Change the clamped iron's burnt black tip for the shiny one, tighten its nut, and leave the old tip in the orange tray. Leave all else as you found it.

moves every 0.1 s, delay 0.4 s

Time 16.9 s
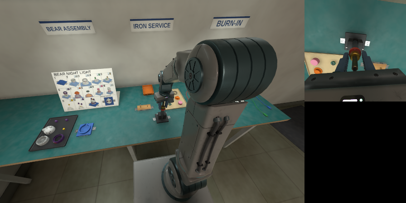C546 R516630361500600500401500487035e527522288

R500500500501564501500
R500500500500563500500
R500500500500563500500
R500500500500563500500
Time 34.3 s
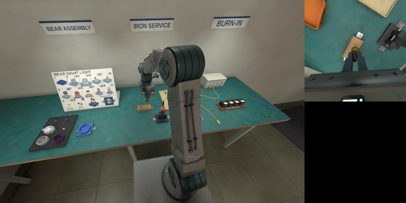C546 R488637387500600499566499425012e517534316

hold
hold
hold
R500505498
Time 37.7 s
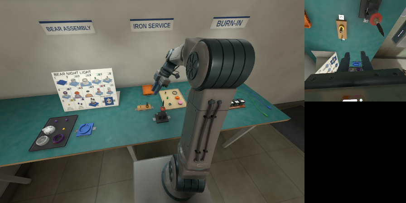C546 R503606371449585485530501405029e533524296

R507524495
R502526499499501501500
R499526500
R500522500
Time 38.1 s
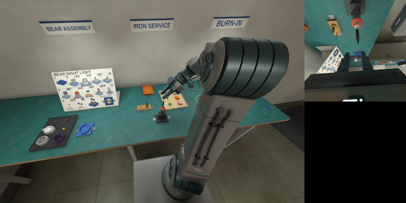C546 R515607362432572489517501401029e537524293

R500517500
R500511500
hold
hold
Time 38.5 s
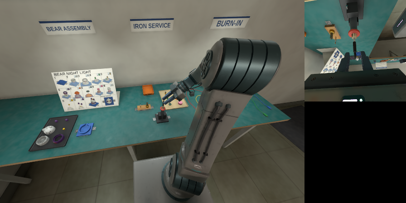C546 R516619361430570489515500401029e539525298

hold
R500500500500500500472
hold
hold
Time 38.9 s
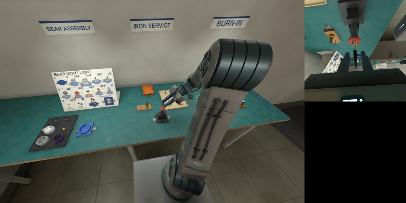C546 R516622361430571489515500401029e539526300

hold
R500496500
R500489500
R500481500
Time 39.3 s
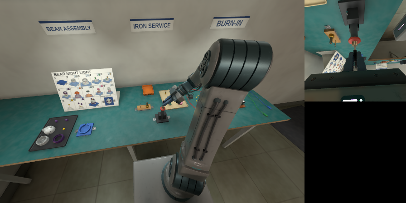C546 R516622361430571489515500401008e539526300

R500477500
R498476505501498496500
R494478516502496490500
R489484530503493484500
R485492543504491480500
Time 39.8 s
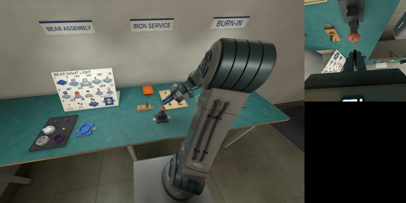C546 R516616361430571489515500401008e538525296

R483499551506491477500
R482504554507491476500
R482507554508491477500
R482511556509491477500
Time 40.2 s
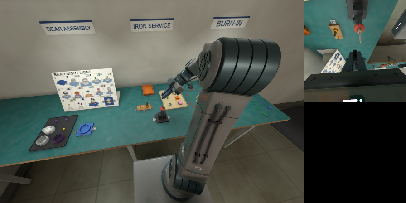C546 R513608369443581487522500403008e535525299

R482513555510491477500
R482515555511490477500
R484518554511490478500e464529535
R485522554512490478500
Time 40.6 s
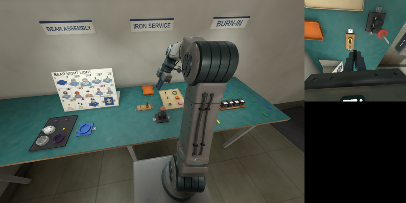C546 R505610391475596490535499406008e528532314

R484525552513490478500
R485528551514490479500
R486532548514490479500
R488538544515490480500
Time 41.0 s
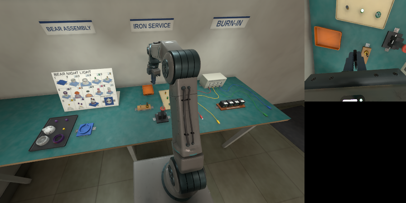C546 R498616414507600503548500412008e514544329

R490541535515491481500
R494541525514491483500
R497535516511493487500
R500526508508495491500
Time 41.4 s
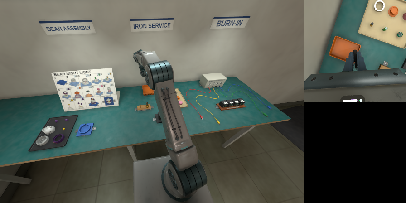C546 R492628434533591524560500420008e499559339

R502516503505497495500
hold
hold
R501500500500500500500
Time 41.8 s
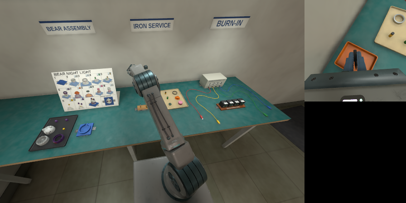C546 R489643443547576544568500427008e489568340

hold
R500504499
R500511499
R500519499
